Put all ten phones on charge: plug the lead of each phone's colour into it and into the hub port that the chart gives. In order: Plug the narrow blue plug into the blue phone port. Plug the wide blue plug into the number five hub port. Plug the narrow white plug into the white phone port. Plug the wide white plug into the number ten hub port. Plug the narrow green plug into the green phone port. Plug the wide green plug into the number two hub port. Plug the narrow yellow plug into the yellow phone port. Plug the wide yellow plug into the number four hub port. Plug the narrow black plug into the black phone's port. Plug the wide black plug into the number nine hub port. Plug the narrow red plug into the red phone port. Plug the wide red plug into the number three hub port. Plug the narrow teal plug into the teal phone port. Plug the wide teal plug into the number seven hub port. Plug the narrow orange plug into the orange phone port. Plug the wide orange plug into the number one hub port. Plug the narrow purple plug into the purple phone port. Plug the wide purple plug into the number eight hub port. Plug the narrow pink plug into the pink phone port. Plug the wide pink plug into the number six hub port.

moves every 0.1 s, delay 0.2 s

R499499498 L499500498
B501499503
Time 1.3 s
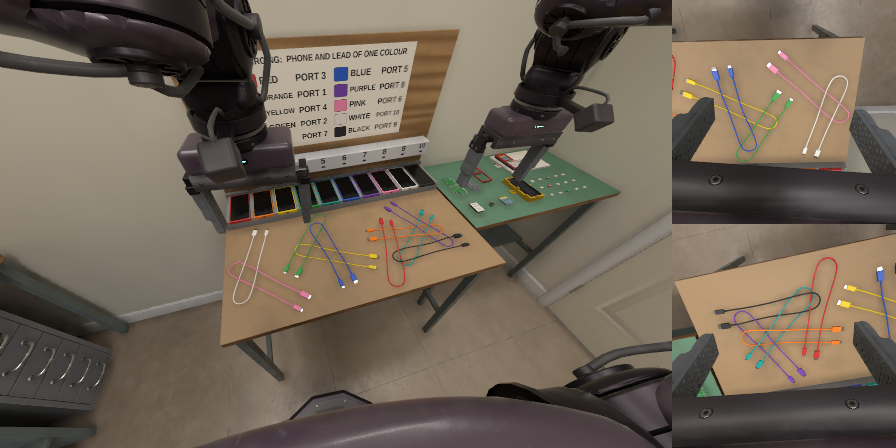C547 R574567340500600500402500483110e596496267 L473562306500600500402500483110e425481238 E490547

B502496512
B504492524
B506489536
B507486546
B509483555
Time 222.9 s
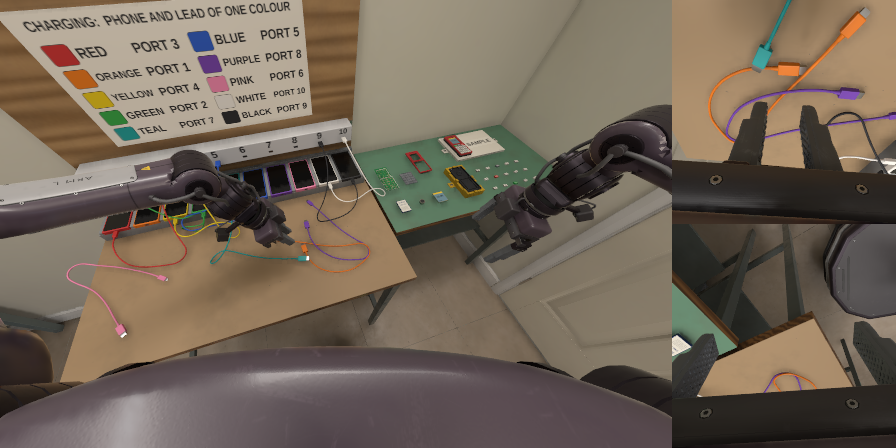C555 R587618321475597503489500401110e629546250 L468638330538592512470500595026e382550279 E500555

L504513494501510501500e507505507
L500503497e503501503
L498499499500500500500e501501501
L499499499e501500501
hold
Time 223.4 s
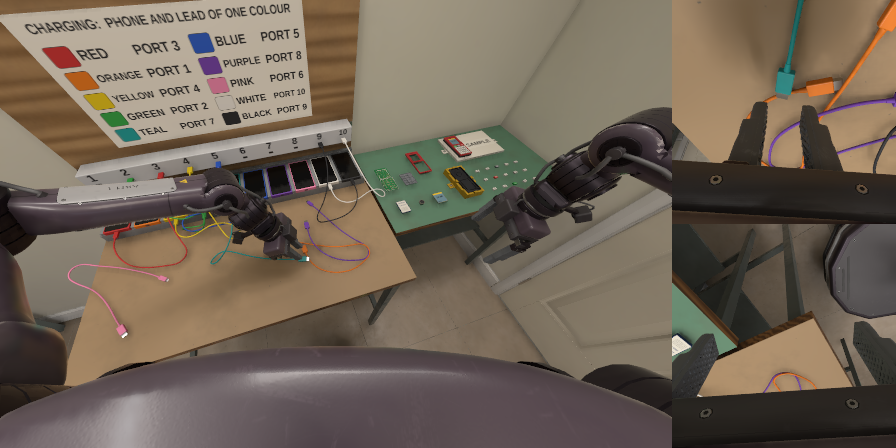C555 R587619321475597503489500401110e629546250 L472649326539592503494500600026e388555286 E500555

hold
L500511499500502500500
L500522499500504500500
L500524498500503500500
L500520499500502500500
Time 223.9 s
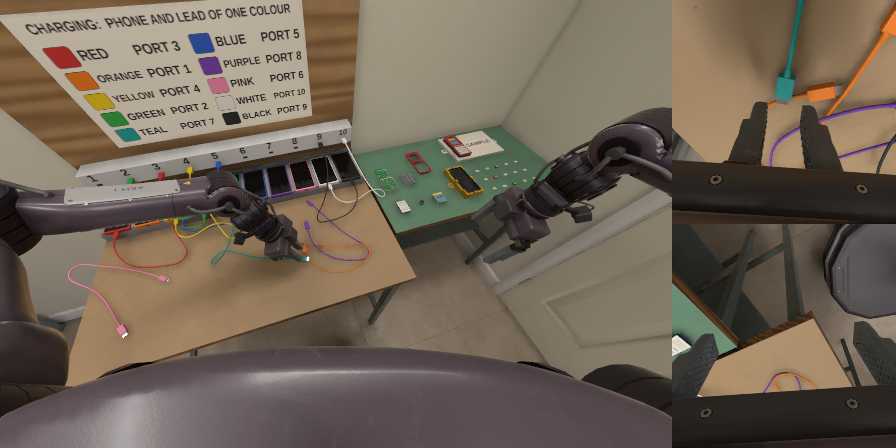C555 R587619322475597503489500401110e629546250 L472652326539592501496500600026e388555287 E500555

L499513499
L499505498
L499503498
hold
L499503498499500500474
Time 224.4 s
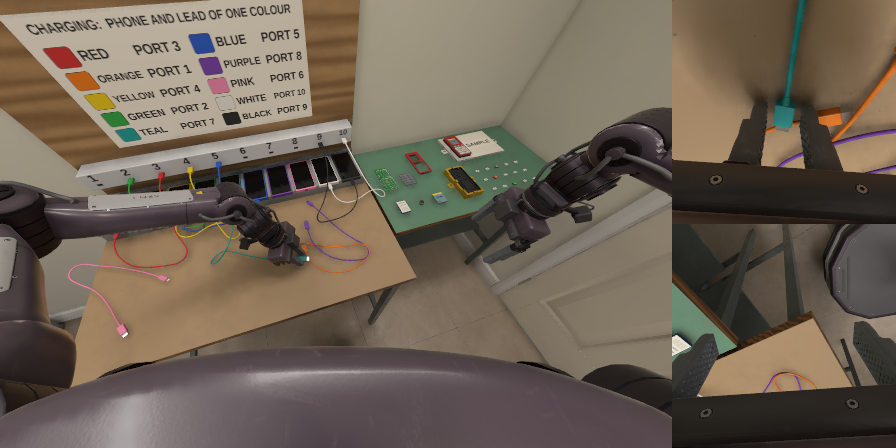C555 R587619322475597503489500401110e629546250 L472659327539592501499500600026e390560289 E500555

hold
hold
hold
L500501499500500500500
hold
hold
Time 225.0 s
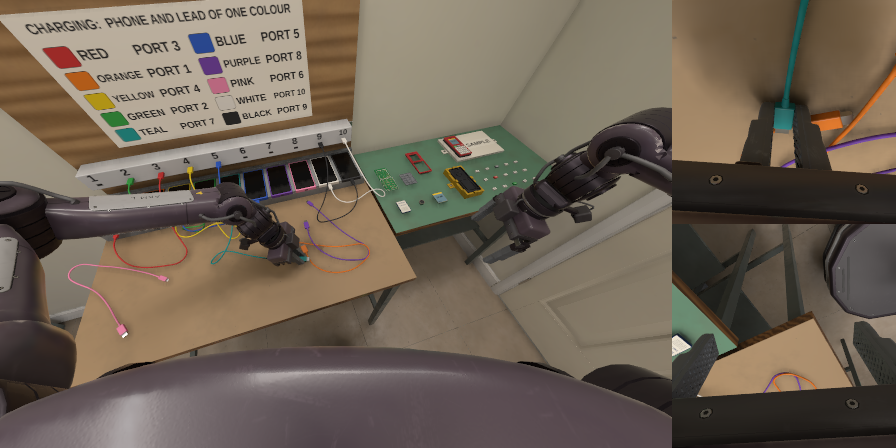C555 R587619322475597503489500401110e629546250 L472660326539592500499500600015e390560289 E500555

hold
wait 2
L500489500500492500500
L500477502500484500500
L498472511500478500500e492489494
L497473521500474500500
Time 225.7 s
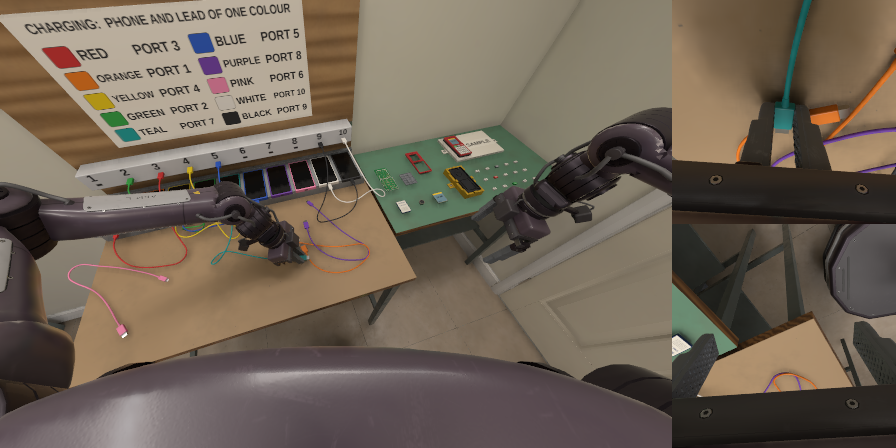C555 R587619321475597503489500401110e629546250 L472656326539592503491500600015e389559288 E500555

L495475532500471500500
L492478541500468500500
L489480546500466500500
L486479548501465500500e513493513
L484479546501464500500e516491515
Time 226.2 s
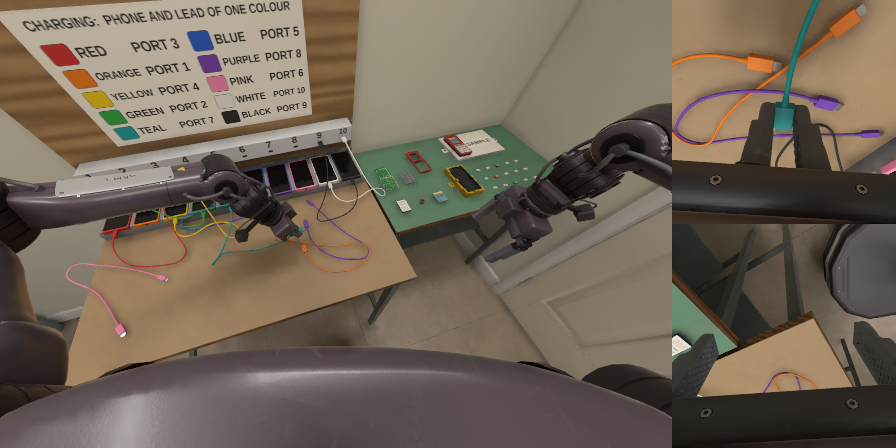C555 R587618322475597503489500401110e629545250 L469642344531592523440500580015e388554287 E500555

L482479544500464500500
L481480541500464500500
L480479539501464500500
L478480538501464500500
L477482538500466500500
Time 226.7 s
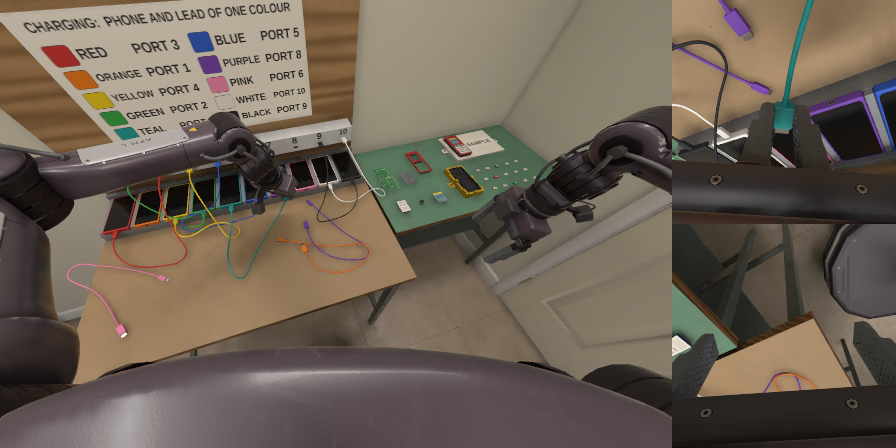C555 R587619321475597503489500401110e629546250 L460631369509592538403500523015e397551295 E500555

L478486540500472500500e536493521
L480491541500479501500
L482497540501489501500
L486502536501497500500
L489502529
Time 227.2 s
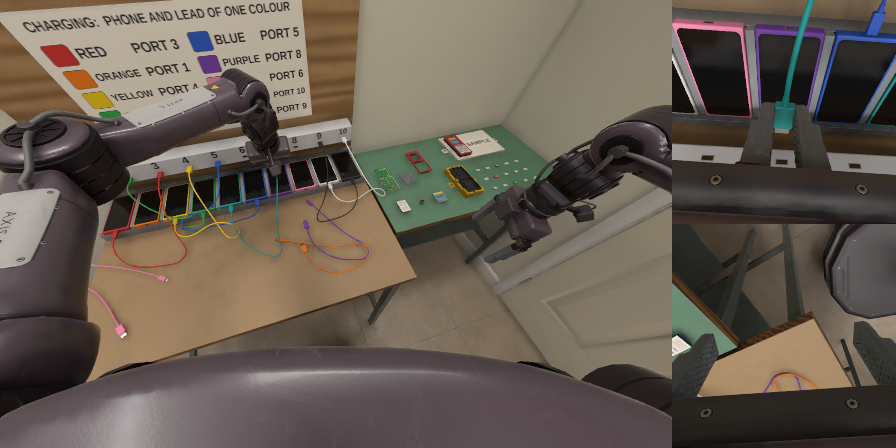C555 R587619321475597503489500401110e629546250 L448624391488592537404500471015e413548304 E500555

L492500521
L495500510
L498500502
hold
L498499498
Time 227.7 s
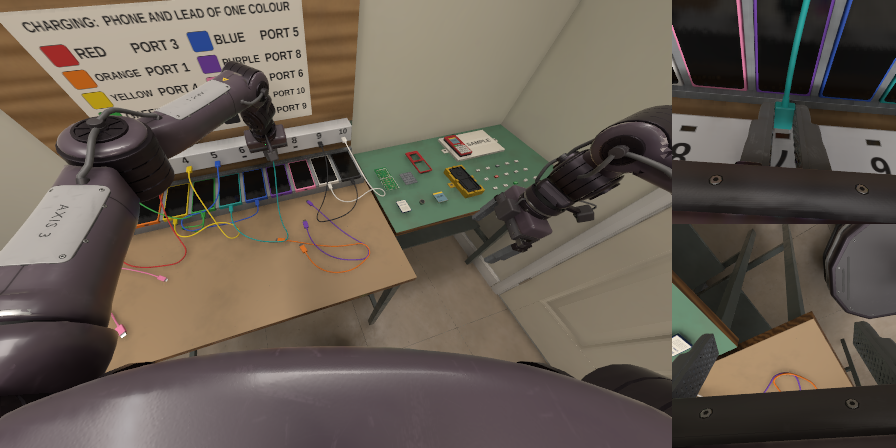C555 R587619321475597503489500401110e629546249 L444625404488592537405500470015e427550308 E500555

hold
hold
L498500500
L496500503
L496500504
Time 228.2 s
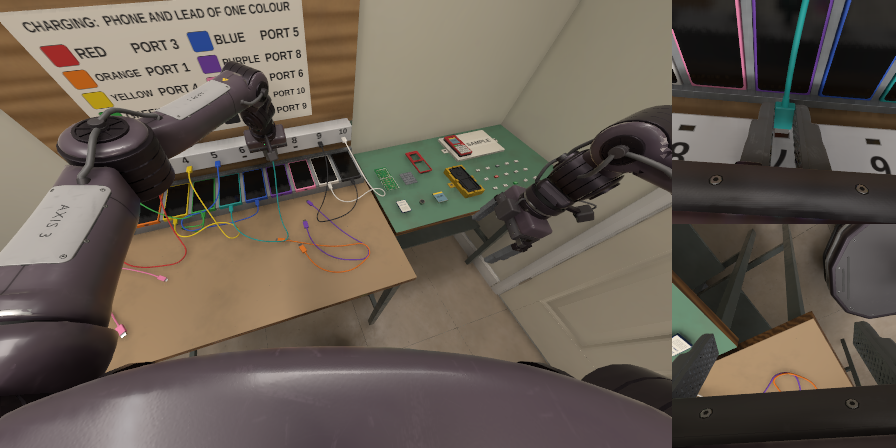C555 R587618321475597503489500401110e629546249 L444625404488592538405500470015e427550309 E500555

L497500503
L498500503500500500500
L497499504
L496499505
L496499507
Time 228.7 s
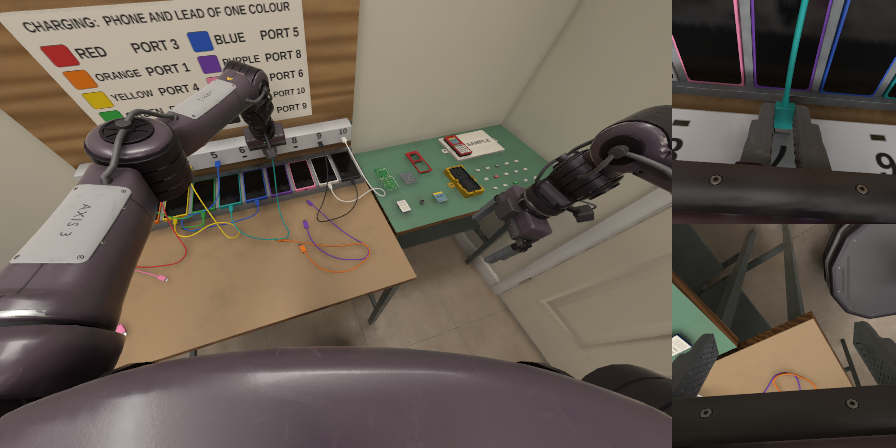C555 R587618321475597503489500401110e629546250 L443625407488592536405500470015e433551310 E500555

L496500508e530506500
L495499509e519504499
Le509502500
hold
hold
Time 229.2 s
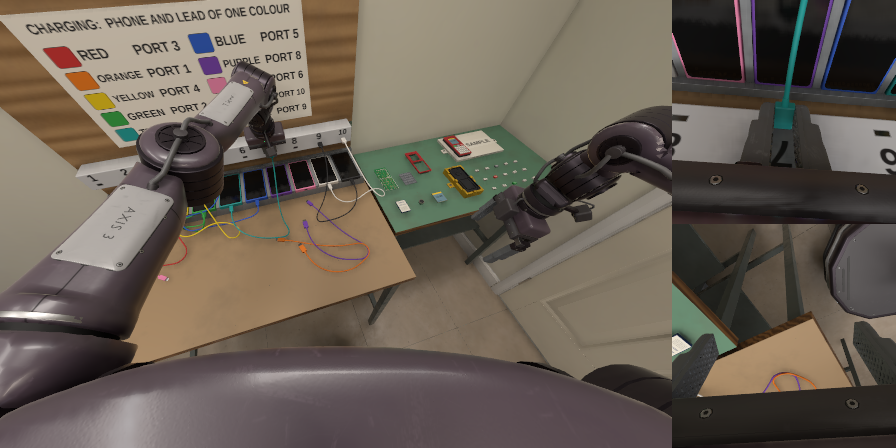C555 R587619322475597503489500401110e628545251 L442626410489593536405500470015e445553311 E500555

hold
L496501502502500501500e491497500
L497499500502500501512e482492501
Le487494500
hold
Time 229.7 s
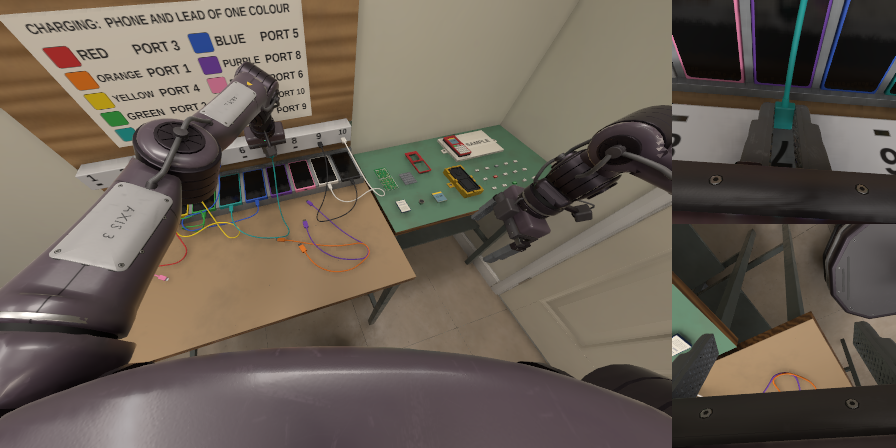C555 R587619322475597503489500401110e628545251 L442626409488593536405499470015e444552311 E500555

hold
L500498496
L501488491
L502479485
L505479476500501499500e465487495
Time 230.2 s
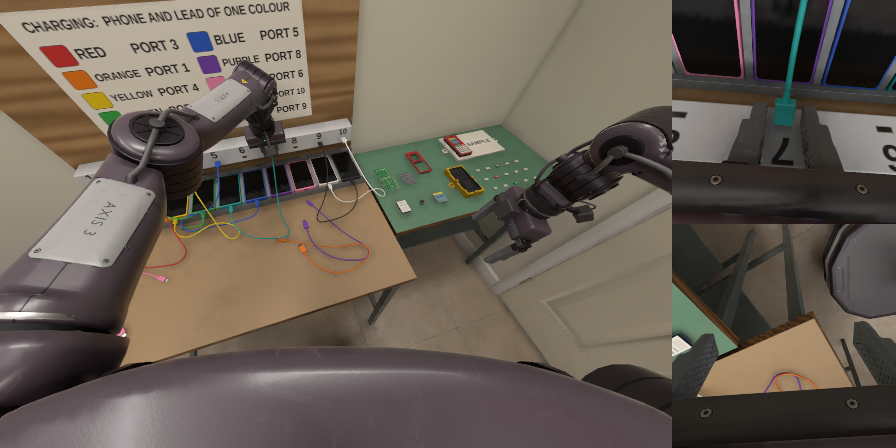C555 R587619321475597503489500401110e628546249 L442625409488592537405499470027e439550310 E500555

L509482469500503499500
L514484468500509500500
L523487472500522500500
L529491477499534500500
L530494481499538500500
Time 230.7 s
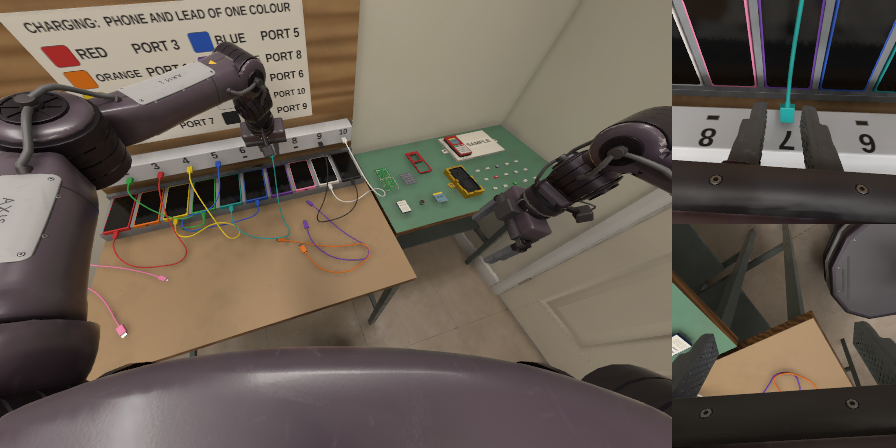C555 R587619321475597503489500401110e629546250 L449614396492592539402500481027e419542306 E500555

L528497483500539500500e490497495
L526497482500539499500e493496496
L524496479499538499500e496495497
L522496476500538500500e498495498
L520497473500538500500e500495499
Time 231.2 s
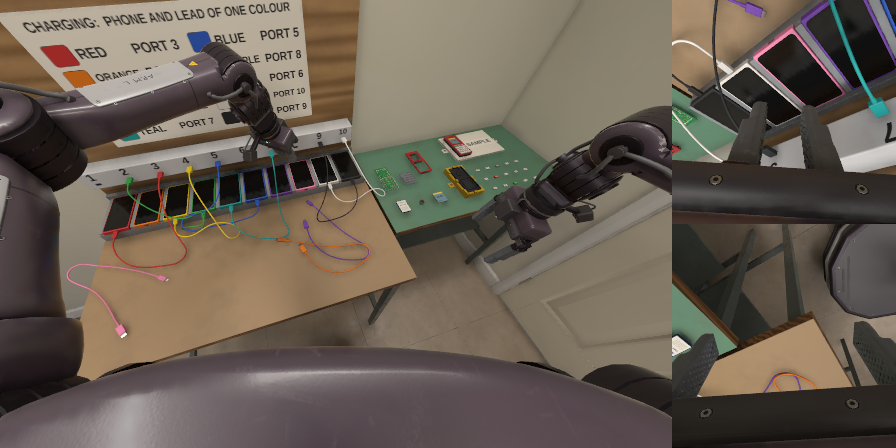C555 R587619321475597503489500401110e629546250 L464611386520592534414500551027e409538301 E500555

L517497471500538500500e502494500
L514496470500538500500e503493500
L511496468500538500500e506492501
L508496467499538500500e508489501
L505496467499539500500
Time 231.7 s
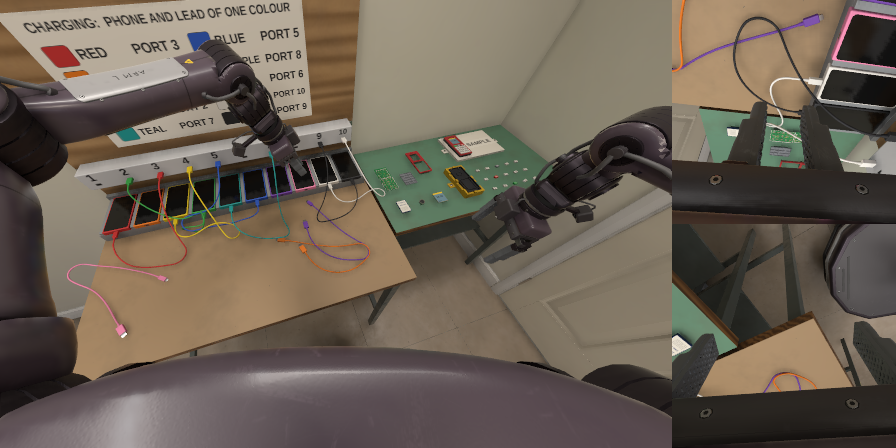C555 R587619321475597503489500401110e629546250 L475610371537592512471499596027e407535300 E500555

L502497467500539500500
L498498467500538499500
L494499468500538500500
L491503470500538500500
L489508472500538500500
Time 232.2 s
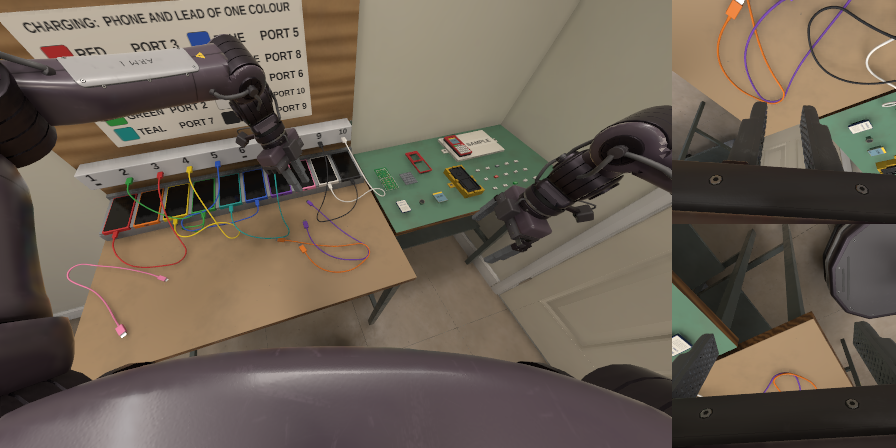C555 R587619321475597503489500401110e629546250 L476608353535592483544500590027e411528300 E500555

L487513474500538500500
L485516477500538500500
L483519480500538500500
L481519483500538500500e525500507
L480520486500538501500e524503507
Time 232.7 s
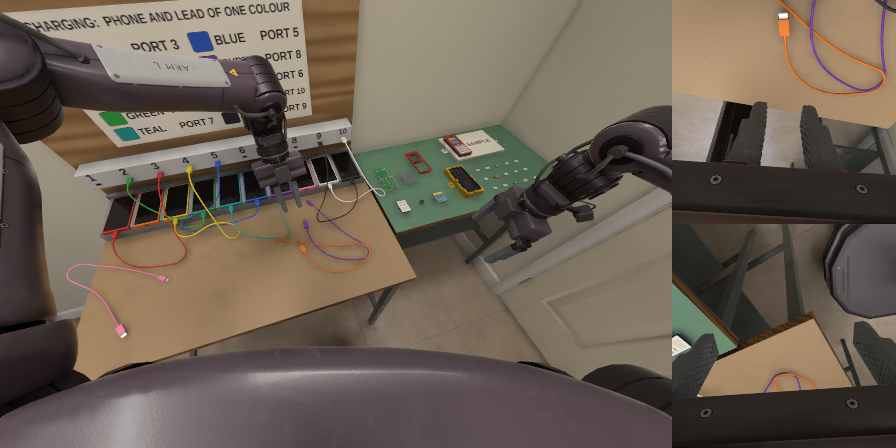C555 R587619321475597503489500401110e629546250 L470615339515592464593500537027e421521301 E500555

L481521490500538500500e522506507
L482521493500539500500e521506506
L482520496500538500497e518506505
L483520500500538500500e514509505
L485521503501538500500e511510505
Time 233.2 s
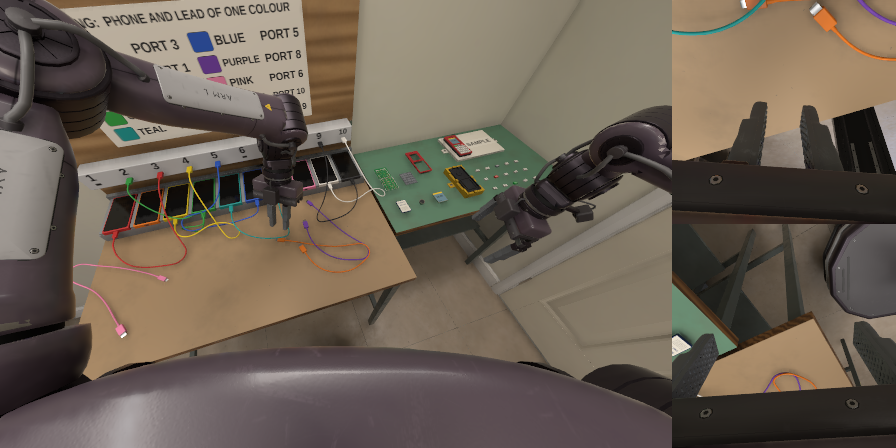C555 R587619321475597503489500401110e628546250 L460627334486592463594500465027e432521304 E500555

L487521505501538500500e509510505
L489520507500538500500e506513505
L492520509500538500500e502515505
L495520511500538500500e500516505
L499518512501536500500e498514504
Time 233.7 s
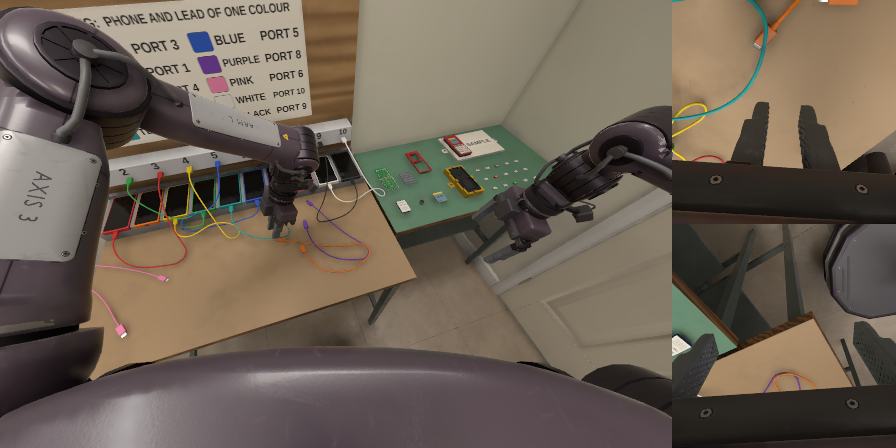C555 R587619321475597503489500401110e628545250 L453638337465592482545500411024e437526306 E500555

L501516510501531500500e498512503
L502513507500524500500e499509502
L502508505500516500500e499509502
L501503501500507500500e499505501
hold
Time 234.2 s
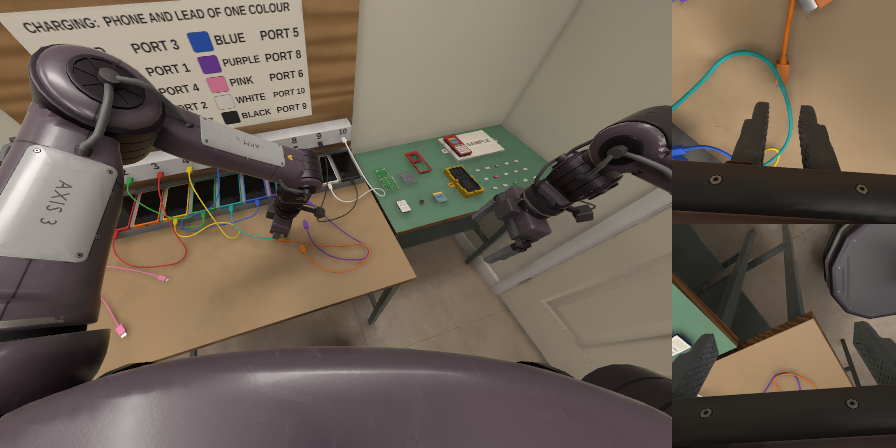C555 R587619321475597503489500401110e628546250 L453648343461592504489500401024e435533308 E500555

hold
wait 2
L498500499
hold
hold
L508503498500499500500
